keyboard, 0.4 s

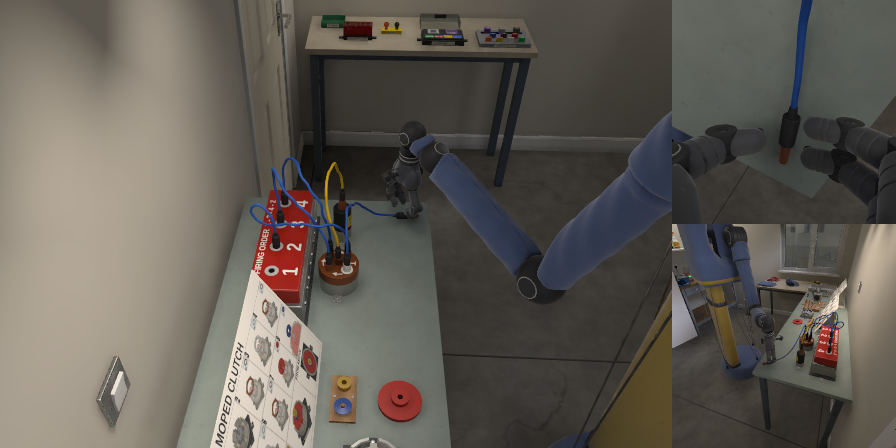R 193 1135 1347, -4 100 -2, -42 0 91, 31, tips 0 -28 158, 15 26 160, -15 26 160. Base. Camera 1193, -1 66 75, 100 1 0

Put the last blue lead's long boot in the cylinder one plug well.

> a2 f1
